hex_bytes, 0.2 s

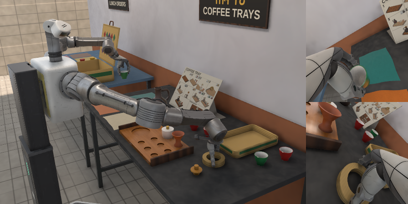R 261 805 1303, 0 100 -1, 19 0 98, 104, tips 8 -14 132, 25 110 136, 6 112 135, -11 110 131. L -237 584 2146, 0 100 0, -70 1 -71, 49, tips 13 -17 134, 26 -82 135, 7 -83 135, -11 -47 60. Base. Camera 828, -1 36 93, 100 4 0

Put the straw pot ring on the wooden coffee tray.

8008008008008008001F97F67EC7FA8008127FE8007D78008017D2803800800800800800800AA8800800800800800800800800800800800800800800800
